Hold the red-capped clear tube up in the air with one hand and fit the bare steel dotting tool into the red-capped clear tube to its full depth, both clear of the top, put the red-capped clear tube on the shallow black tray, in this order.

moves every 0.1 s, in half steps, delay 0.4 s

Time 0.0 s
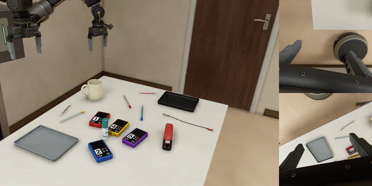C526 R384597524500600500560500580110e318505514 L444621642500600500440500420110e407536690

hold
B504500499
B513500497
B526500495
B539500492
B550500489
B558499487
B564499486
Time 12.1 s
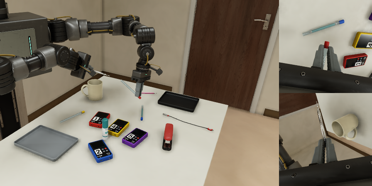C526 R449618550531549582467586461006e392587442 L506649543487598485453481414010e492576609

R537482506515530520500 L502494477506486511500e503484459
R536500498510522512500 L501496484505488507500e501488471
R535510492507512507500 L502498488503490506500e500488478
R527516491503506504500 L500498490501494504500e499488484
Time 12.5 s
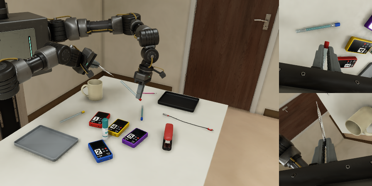C526 R457612553544543579444582487006e394590445 L506648537480597487467481408010e493572600

R517512493 L501498494501496504500e500492486
R508506497 Le499494494
R502502500
hold
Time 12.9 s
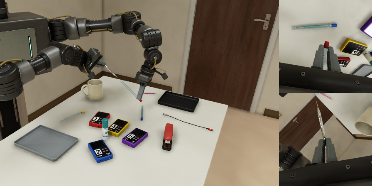C526 R464614552549542576437578498006e395592447 L507648534476596488474482405010e493569595

L498500500
hold
R502500498
R505502495502498500500
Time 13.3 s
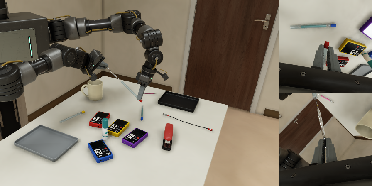C526 R465614551549542576437578498006e395592447 L507647534475596488475482405010e493569594

R511506494
R515510493
R517514493
R521518490
R525520490
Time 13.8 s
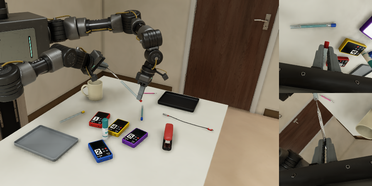C526 R466615551549541577437578498006e395593447 L507648534475596488475482405010e493569594

R528522487
R532524487
R534526484
R532526487
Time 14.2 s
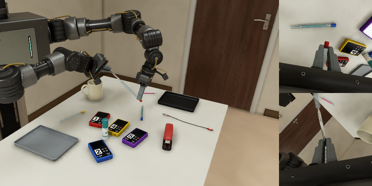C526 R470618549549541577437578498006e396595448 L507648534475596488475482405010e493569594

R530526487
R528524487
R523518490
R513510494500500500523
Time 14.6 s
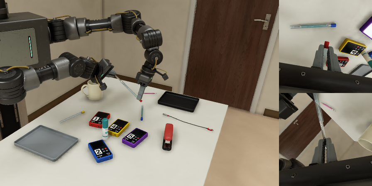C526 R477623546548541577437578497006e396597451 L507648534475596488475482405010e493569594

R506504497
hold
hold
hold
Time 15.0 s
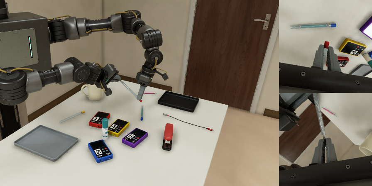C526 R482627544548541577437578497008e397599453 L507648534475596488475482405010e493569594

hold
R498496498
R493492493
R483486485
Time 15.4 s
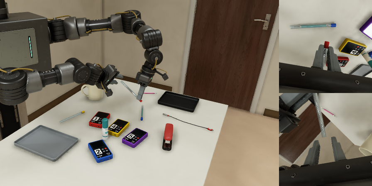C526 R482628544548541577437578498029e397599453 L507648534475596488475482405010e493569594

R471478474
R466472467
R464470469
R472476478500500500500
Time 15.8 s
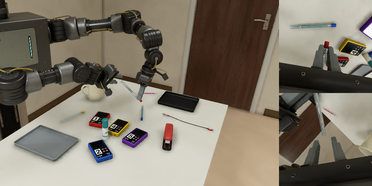C526 R480626543548541577437578498029e397598451 L507648534475596488475482405010e493569594

R486488488
hold
hold
L513500506499504496500
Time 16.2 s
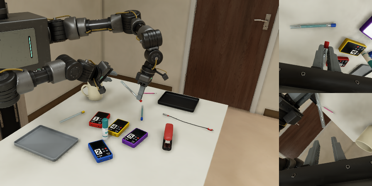C526 R473620537549541577438578498029e392596443 L507648534475596488475482405010e493569594

L529502513499506492500e497482505
L549504524498510486500
L566504530495512481500
L582506539494516475500
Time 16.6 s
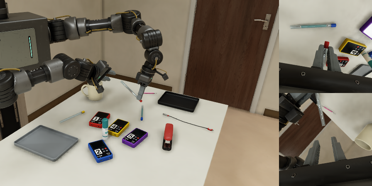C526 R474620537549541577437578498029e392596442 L508648535477596488473482405010e493569594

L593508545493518473500
L597508547493520471500
L599506546493520471500
L599506544493520471500
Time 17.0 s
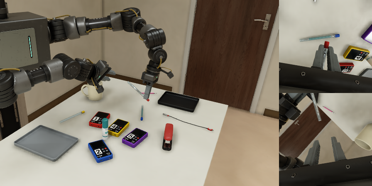C526 R474620537549541577437578498029e392596442 L522649541489598486462483409010e493567597

L597506545493520471500
L599508544493520469500
L599506544491520469500
L599506544491520471500
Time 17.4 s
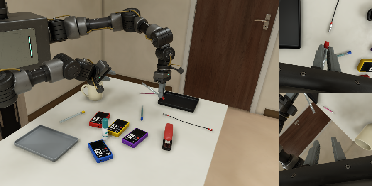C526 R473620537549541577437578498029e392596442 L542650550505598482447487416010e492568602

L594510543493518473500
L579520536494516475500
L559530525495512481500
L533534515498506488500
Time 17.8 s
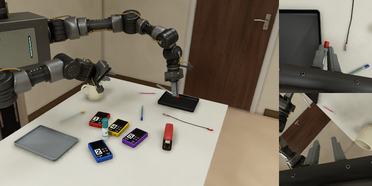C526 R474620537549541577437578498029e392596442 L562652559521594474434494425010e492572605

L513532504
L502520498500500498500
hold
hold
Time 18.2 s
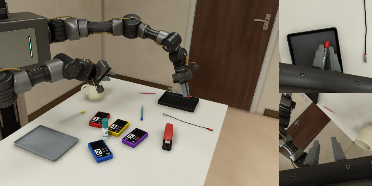C526 R474621537549542577437578498029e392596442 L572658564529591470429500430010e493578604

L498500500
hold
L498506500
L498512500
L498522500
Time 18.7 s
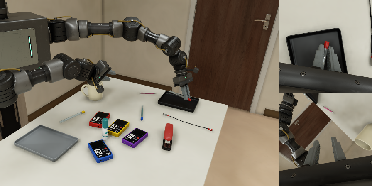C526 R474620537549541577437578498029e392596442 L572660564530591470429500430010e493580604

L500532500
L500534498
L500528498
L500516500
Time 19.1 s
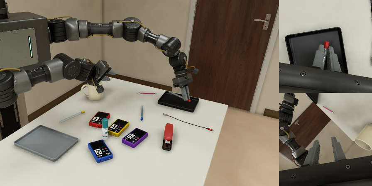C526 R474620537549541577437578498029e392596442 L572662564530591470429500430010e493581604

L498510500
L498504500500500500514
hold
L500500500
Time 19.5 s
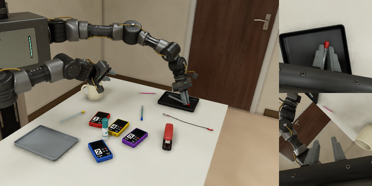C526 R474621537549541577437578498029e392596442 L572668564530591470429500430010e493585603

hold
hold
hold
L500482500
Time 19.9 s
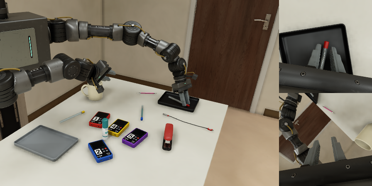C526 R474620537549541577437578498029e392596442 L572669564530591470429500430024e493585603

L500460500
L500424500e498452512
L498400500500500500520e496440513
L500392498e495442507
L498410500e496458499
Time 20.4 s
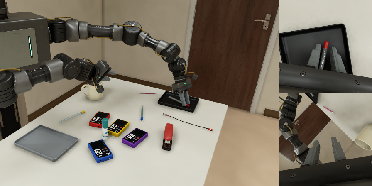C526 R474621537549541577437578498029e392596442 L572665564530591470429500430024e493583603

L500448500
hold
L500498500
hold
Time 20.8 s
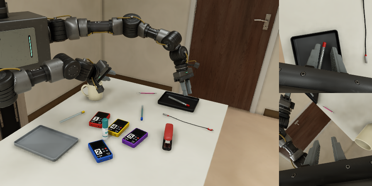C526 R473621537549541577437578498029e392596442 L572646564530591470429500430044e492573605

hold
hold
hold
hold
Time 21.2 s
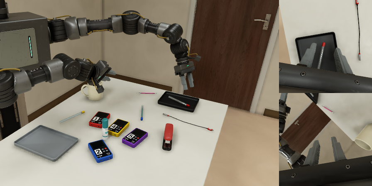C526 R474621537549541577437578498029e392596442 L572644564530591470429500430044e492572605

hold
hold
hold
hold
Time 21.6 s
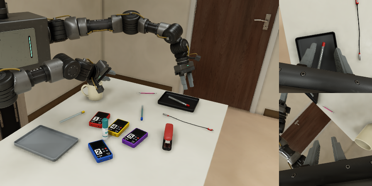C526 R474620537549541577437578498029e392596442 L572644564530591470429500430044e492572605

hold
hold
hold
hold
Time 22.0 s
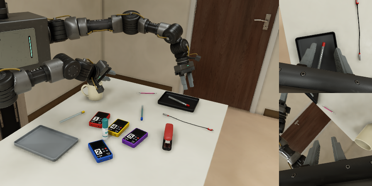C526 R474620537549541577437578498029e392596442 L572644564530591470429500430044e492572605

done
